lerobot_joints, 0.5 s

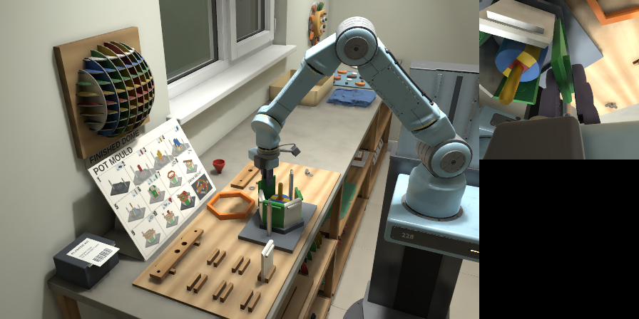R joints 65 36 -14 109 3 42 -68, 184 -467 138, 0 1 -100, -51 -86 -1, 14. Torso joints 535. Base. Camera 1232 -65 784, -80 -38 -45, -42 91 -2
{"j1.pos": 64.8, "j2.pos": 36.4, "j3.pos": -13.9, "j4.pos": 109.4, "j5.pos": 2.9, "j6.pos": 42.2, "j7.pos": -67.8, "grip.pos": 19, "t1.pos": 535.1, "forward.pos": 0.0, "left.pos": 0.0, "turn_left.pos": 0.0}

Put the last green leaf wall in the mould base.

{"j1.pos": 64.7, "j2.pos": 36.7, "j3.pos": -13.8, "j4.pos": 109.8, "j5.pos": 3.3, "j6.pos": 41.3, "j7.pos": -67.4, "grip.pos": 0, "t1.pos": 535.1, "forward.pos": -0.1, "left.pos": 0.0, "turn_left.pos": 0.0}
